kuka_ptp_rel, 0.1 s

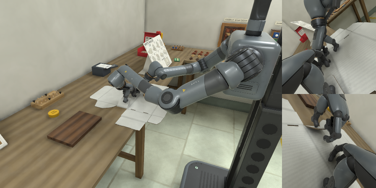R joints 30 34 -47 98 29 -59 28, 598 -77 782, 0 0 -100, 89 46 0, 27, tips 17 17 108, 27 76 109, 6 44 75, -13 40 67. L joints 47 22 -32 68 80 -75 -61, 624 31 814, 1 -13 -99, 1 99 -13, 31, tips 17 -14 108, 27 -78 109, 6 -44 75, -13 -40 67. Torso joints 623. Base. Camera 181 955 1395, 32 -82 -47, -93 -38 2

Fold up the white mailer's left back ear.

R: GRIP(36.7)
L: PTP_REL {A1 0.14, A2 -0.14, A3 -0.03, A4 -0.37, A5 0.00, A6 0.06, A7 -0.17}
L: GRIP(31.2)
